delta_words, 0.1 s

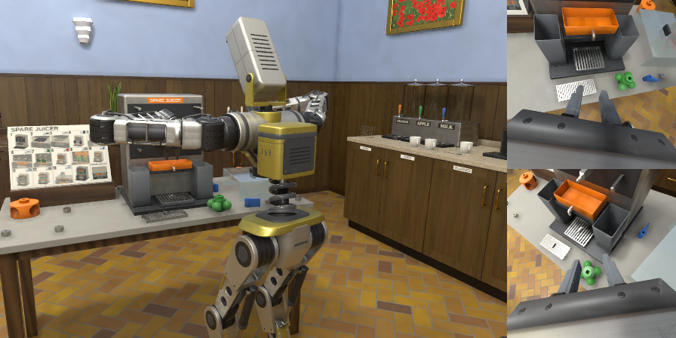R -123 279 1746, -62 76 19, 29 0 96, 40. L -320 287 1533, -6 76 64, 100 0 9, 30. Base. Camera 565, 0 21 98, 100 -2 0

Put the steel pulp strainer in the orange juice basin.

R right 0 L left 3 down 35 near 2 tipaway 2 ccw 5 tipleft 1 open 1 B500500500
